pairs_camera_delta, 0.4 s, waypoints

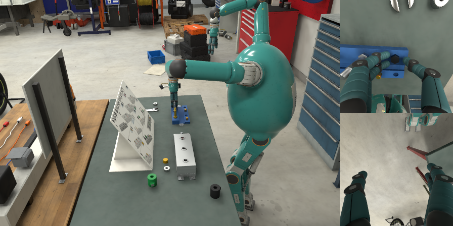R 299 -437 1923, 3 87 49, -39 46 -80, 126, tips 0 -75 146, 12 74 147, -12 74 147. L 25 -58 1707, 4 87 49, -4 -49 87, 28, tips 0 23 146, 12 -22 147, -12 -22 147. Base. Camera 830, -4 -87 -49

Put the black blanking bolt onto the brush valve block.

R: position x=+0 y=+0 z=+0 | L: position x=+0 y=+1 z=+0 rotation rx=-0.1 ry=-0.2 rz=+0.0 grip=-11 thumb thumb_x=+0 thumb_y=-6 thumb_z=+0 index index_x=+0 index_y=+5 index_z=+0 middle middle_x=+0 middle_y=+5 middle_z=+0 | base forward=+0 left=+0 turn_left=+0.0
